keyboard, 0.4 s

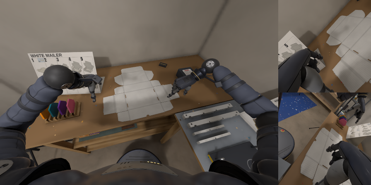R 236 464 345, -12 99 -3, -96 -12 -26, 72, tips 15 -12 123, 15 105 124, 6 44 75, -10 40 66, -21 39 60. L -226 390 317, 0 100 0, -1 0 -100, 72, tips 15 12 123, 15 -105 124, 6 -43 74, -10 -40 66, -22 -39 60. Base. Head 1 52. Camera 585, 0 79 62, 100 0 0

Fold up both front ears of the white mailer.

R> a6 f67 s1 x22 thumb 0 14 0 index 0 -18 -2 L> d19 f26 s14 i1 e15 l1 x22 thumb 0 -14 0 index 0 18 -2
